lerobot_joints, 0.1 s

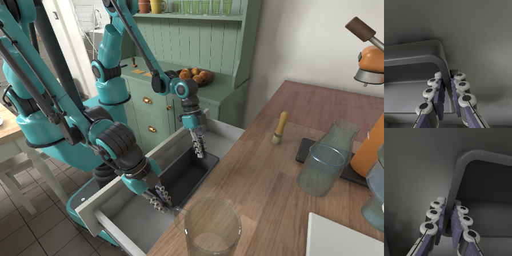R joints 10 35 145 10 73 1, 599 -232 832, 31 11 -95, 18 97 18, 10. L joints -11 38 145 10 68 0, 616 24 832, 34 -23 -91, 19 97 -17, 10. Torso joints 107. Camera 811 -479 1328, -35 74 -58, 91 42 -1
{"right_j1.pos": 9.6, "right_j2.pos": 35.4, "right_j3.pos": 144.6, "right_j4.pos": 9.8, "right_j5.pos": 73.4, "right_j6.pos": 1.1, "right_grip.pos": 8, "left_j1.pos": -10.9, "left_j2.pos": 37.7, "left_j3.pos": 144.8, "left_j4.pos": 10.0, "left_j5.pos": 67.6, "left_j6.pos": -0.1, "left_grip.pos": 9, "t1.pos": 107.1}

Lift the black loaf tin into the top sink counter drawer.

{"right_j1.pos": 9.7, "right_j2.pos": 36.5, "right_j3.pos": 145.7, "right_j4.pos": 9.8, "right_j5.pos": 73.4, "right_j6.pos": 1.0, "right_grip.pos": 31, "left_j1.pos": -11.0, "left_j2.pos": 38.6, "left_j3.pos": 145.7, "left_j4.pos": 9.6, "left_j5.pos": 67.9, "left_j6.pos": 0.2, "left_grip.pos": 31, "t1.pos": 107.2}
